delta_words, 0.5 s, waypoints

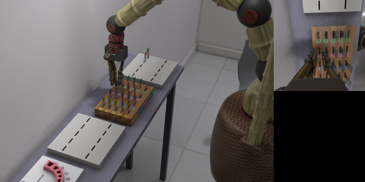R -64 985 1500, 1 100 0, 92 0 -40, 16. Base. Camera 1083, 2 57 82, 100 -3 0

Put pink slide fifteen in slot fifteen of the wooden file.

R right 9 up 39 away 18 tipaway 0 B500500500
